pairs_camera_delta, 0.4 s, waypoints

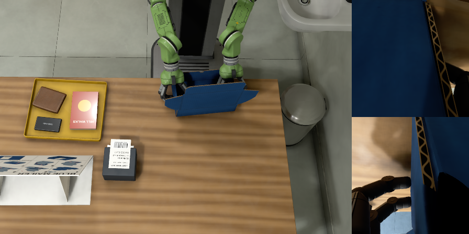R -8 -61 1721, 6 87 50, 99 -13 10, 8, tips 19 -5 125, 18 18 128, -18 16 129, -18 -5 130. L 232 -89 1754, 7 86 50, 99 -13 9, 5, tips 19 13 129, 18 -8 129, -18 -8 129, -18 13 130. Base. Camera 2399, 4 -40 -92

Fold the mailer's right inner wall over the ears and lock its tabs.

R: position x=+2 y=+3 z=+6 rotation rx=+0.2 ry=-0.2 rz=-0.3 grip=+4 thumb thumb_x=+0 thumb_y=-2 thumb_z=+2 index index_x=+0 index_y=+2 index_z=-1 middle middle_x=+0 middle_y=-6 middle_z=-3 ring ring_x=+0 ring_y=+11 ring_z=-6 | L: position x=+1 y=+4 z=+13 rotation rx=-2.0 ry=-0.3 rz=+0.2 grip=-5 thumb thumb_x=+0 thumb_y=-13 thumb_z=-8 index index_x=+0 index_y=+17 index_z=-12 middle middle_x=+0 middle_y=+17 middle_z=-12 ring ring_x=+0 ring_y=-19 ring_z=-13 | base forward=+0 left=+0 turn_left=+0.0
